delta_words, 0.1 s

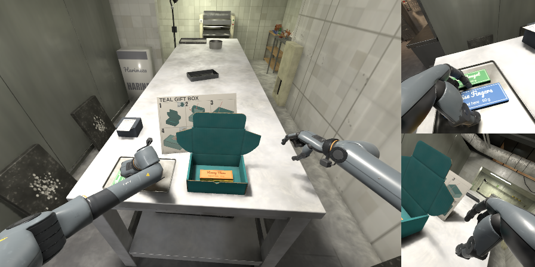R 359 489 522, -26 90 36, -29 -43 86, 34, tips 17 12 124, 27 81 125, 6 44 75, -13 40 67. L -299 647 546, 2 92 40, 99 -6 9, 35, tips 17 -11 124, 27 -81 125, 6 -44 75, -13 -40 67. Base. Head 3 38. Camera 683, 0 62 79, 100 0 0

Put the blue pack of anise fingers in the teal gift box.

R right 0 open 1t500499500i500500500m500500500r500500499 L right 1 down 11 tipaway 0 open 1t500500500i500500500m500500500r500500500
